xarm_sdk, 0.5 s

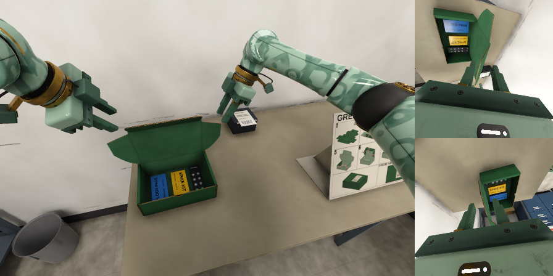R 577 -179 244, -1 42 -91, -100 -2 0, 39. L 507 121 331, 43 -32 -84, 89 4 45, 35. Base. Camera 142 -19 570, 71 -17 -68, -24 -97 0
right.set_servo_cartesian([577.3, -179.1, 243.9, -179.8, 25.1, -88.7])
right.set_gripper_position(301)
left.set_servo_cartesian([507.2, 121.5, 330.7, 152.0, 17.7, 83.3])
left.set_gripper_position(271)
base.move(0.0, 0.0, 0.0)

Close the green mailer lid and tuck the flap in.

right.set_servo_cartesian([585.6, -179.4, 242.8, -179.9, 25.1, -88.7])
left.set_servo_cartesian([570.7, 190.1, 263.1, 178.6, 25.0, 90.6])
left.set_gripper_position(302)
base.move(0.1, 0.0, 0.0)
